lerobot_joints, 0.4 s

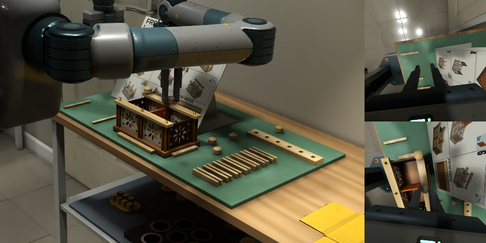R joints 90 24 -89 111 -90 91 16, 527 -52 128, 0 0 -100, 94 -33 0, 24. L joints 108 52 -106 121 98 -82 -24, 516 265 165, 0 0 -100, 100 -1 0, 36. Torso joints 669. Camera -596 -1293 747, 64 67 -38, 74 -67 5
{"right_j1.pos": 89.9, "right_j2.pos": 24.3, "right_j3.pos": -88.9, "right_j4.pos": 111.4, "right_j5.pos": -89.8, "right_j6.pos": 91.2, "right_j7.pos": 16.3, "right_grip.pos": 19, "left_j1.pos": 108.0, "left_j2.pos": 52.1, "left_j3.pos": -106.5, "left_j4.pos": 120.6, "left_j5.pos": 98.2, "left_j6.pos": -82.3, "left_j7.pos": -24.0, "left_grip.pos": 28, "t1.pos": 668.5}

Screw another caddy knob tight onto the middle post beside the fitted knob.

{"right_j1.pos": 89.4, "right_j2.pos": 24.4, "right_j3.pos": -89.0, "right_j4.pos": 111.4, "right_j5.pos": -90.2, "right_j6.pos": 91.1, "right_j7.pos": 19.6, "right_grip.pos": 0, "left_j1.pos": 108.0, "left_j2.pos": 52.1, "left_j3.pos": -106.5, "left_j4.pos": 120.4, "left_j5.pos": 98.2, "left_j6.pos": -82.3, "left_j7.pos": -24.1, "left_grip.pos": 28, "t1.pos": 668.4}
